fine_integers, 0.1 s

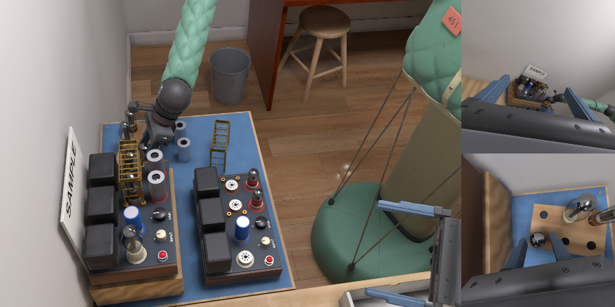R 891 -284 89, 45 -7 -89, -15 -99 0, 46. L 735 369 518, 74 -66 -12, -57 -71 40, 110. Base. Camera 1064 508 1061, -31 -54 -78, -89 45 4
89117,-28376,8891,30093,-2301,7167,4560,73533,36936,51800,19008,-2987,14359,11000,0,0,0

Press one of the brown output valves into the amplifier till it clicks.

90118,-28574,6406,30076,-2305,7215,4560,73589,36943,51777,19021,-2997,14357,11000,4,1,2
